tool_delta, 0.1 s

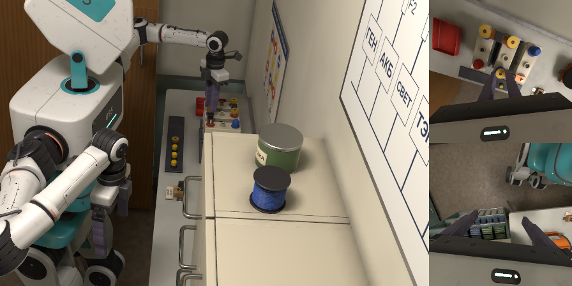R -158 965 938, 0 100 0, 23 0 97, 128. L 85 1065 1692, 0 100 -1, 49 -1 -87, 26. Base. Camera 1253, 5 59 81, 100 -9 0

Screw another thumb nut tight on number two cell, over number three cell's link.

R500500500 L501500502501500542493 B500500500
